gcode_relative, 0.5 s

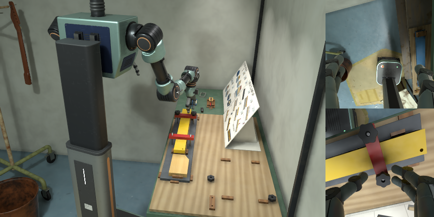R 523 -287 136, 0 0 -100, 100 3 0, 43, tips 0 -31 145, 12 29 147, -12 30 147. L 594 181 288, 0 0 -100, 0 -100 0, 126, tips 0 75 145, 12 -74 147, -12 -74 147. Base. Camera -1102 -833 936, 83 37 -42, 41 -91 0

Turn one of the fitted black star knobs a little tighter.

T1 G91 G1 X4.7 Y-20.5 Z-18.7 A0.3 B0.1 C59.5 S43.7
